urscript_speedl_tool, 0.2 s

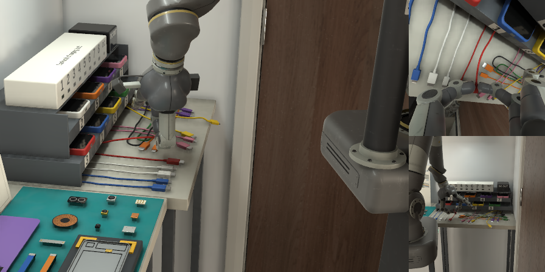R -71 518 1210, -9 94 32, -24 -33 91, 4, tips 0 -16 158, 30 107 171, 0 12 160, -30 105 171. Base. Camera 1415, 2 39 92, 100 -4 0

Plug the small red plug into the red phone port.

speedl(in_tool([0.040, -0.009, -0.039, -0.41, 0.89, -1.04]), a=5)
rq_move(255)
set_thumb([0.000, 0.006, -0.004])
set_index([0.000, 0.000, 0.000])
set_middle([0.000, -0.005, -0.004])
set_ring([0.000, -0.010, 0.005])
set_base([0.000, 0.000, 0.00])
